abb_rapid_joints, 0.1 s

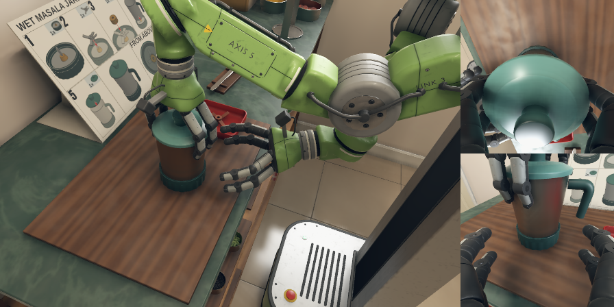R joints -73 -23 63 26 74 57 4, 402 209 76, 90 36 -27, 37 -93 0, 119, tips 18 -67 147, 18 67 147, -18 67 146, -18 -67 147. L joints 6 -7 50 69 61 -148 -139, 492 242 125, -2 -1 -100, 97 -23 -2, 87, tips 18 51 146, 18 -52 146, -18 -52 146, -18 50 146. Torso joints 837. Base. Camera 262 664 568, 20 -67 -71, -93 -35 7
T_ROB_R: MoveAbsJ [-73.2,-23.5,63.5,25.5,74.4,57.3,4.1], vmax, fine, tool0;
T_ROB_R: g_MoveTo 118.6;
T_ROB_R: Set_thumb [18.3,-67.4,146.6];
T_ROB_R: Set_index [18.4,67.2,146.7];
T_ROB_R: Set_middle [-18.4,66.8,146.4];
T_ROB_R: Set_ring [-18.4,-67.1,146.6];
T_ROB_L: MoveAbsJ [6.2,-6.7,49.6,68.7,60.8,-148.4,-138.7], vmax, fine, tool0;
T_ROB_L: g_MoveTo 86.9;
T_ROB_L: Set_thumb [18.5,50.5,146.2];
T_ROB_L: Set_index [18.4,-52.3,146.4];
T_ROB_L: Set_middle [-18.4,-52.0,146.5];
T_ROB_L: Set_ring [-18.4,49.9,146.0];
Set_torso [837.1];
Set_base [0.0,0.0,0.0];

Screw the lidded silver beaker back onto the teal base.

T_ROB_R: MoveAbsJ [-73.4,-23.7,63.6,25.6,74.4,57.5,4.0], vmax, fine, tool0;
T_ROB_R: g_MoveTo 118.3;
T_ROB_R: Set_thumb [18.3,-66.5,146.5];
T_ROB_R: Set_index [18.4,66.8,146.6];
T_ROB_R: Set_middle [-18.4,66.7,146.4];
T_ROB_R: Set_ring [-18.4,-67.0,146.7];
T_ROB_L: MoveAbsJ [6.0,-9.4,54.1,67.6,59.7,-147.4,-125.9], vmax, fine, tool0;
T_ROB_L: g_MoveTo 71.6;
T_ROB_L: Set_thumb [17.9,16.9,142.2];
T_ROB_L: Set_index [18.4,5.2,130.9];
T_ROB_L: Set_middle [-18.4,5.6,130.0];
T_ROB_L: Set_ring [-18.4,-6.1,130.0];
Set_base [0.2,0.2,0.0];
